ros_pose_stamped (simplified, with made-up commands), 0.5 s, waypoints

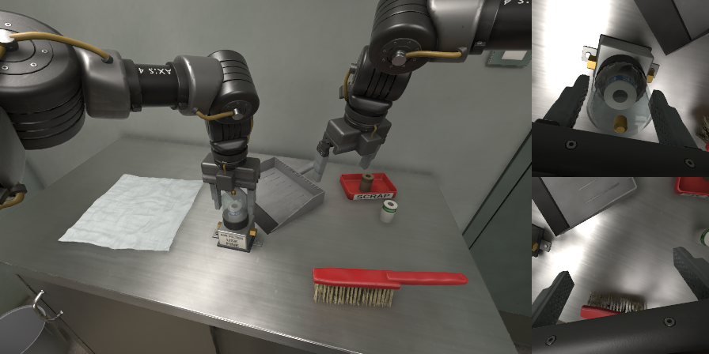R 577 -208 196, 19 6 -98, 30 -95 0, 110. L 574 25 111, 0 1 -100, -29 -96 0, 66. Camera 137 -8 510, 80 -7 -59, -9 -100 0
right_pose: {position: {x: 0.5772, y: -0.2077, z: 0.1960}, orientation: {x: -0.983, y: -0.153, z: -0.097, w: 0.014}}
right_gripper: {position: 0.1099}
left_pose: {position: {x: 0.5741, y: 0.0252, z: 0.1110}, orientation: {x: -0.989, y: 0.149, z: 0.002, w: 0.002}}
left_gripper: {position: 0.0662}

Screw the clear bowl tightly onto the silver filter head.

right_pose: {position: {x: 0.5773, y: -0.2078, z: 0.1959}, orientation: {x: -0.983, y: -0.152, z: -0.097, w: 0.014}}
left_pose: {position: {x: 0.5736, y: 0.0256, z: 0.1109}, orientation: {x: -0.990, y: 0.143, z: 0.001, w: 0.002}}
left_gripper: {position: 0.0512}
